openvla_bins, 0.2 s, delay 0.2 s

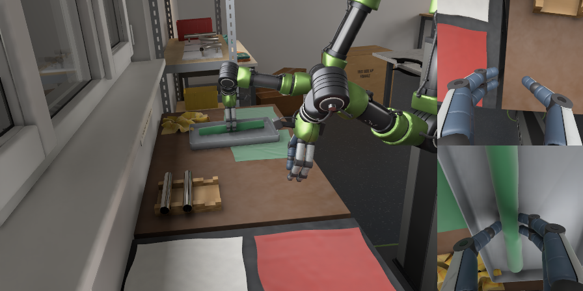R 49 -82 1560, 7 92 39, 5 39 -92, 24, tips 0 -21 145, 12 20 147, -12 20 147. L 184 60 946, -20 91 37, -6 -38 92, 39, tips 0 29 145, 12 -28 147, -12 -28 147. Base. Camera 1370, -7 -92 -39

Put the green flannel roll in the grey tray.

128 130 128 128 128 128 18 128 128 128 128 128 128 128 128 128 128 128 128 128 128 128 81 128 128 128 128 128 128 128 128 128 128 128 128
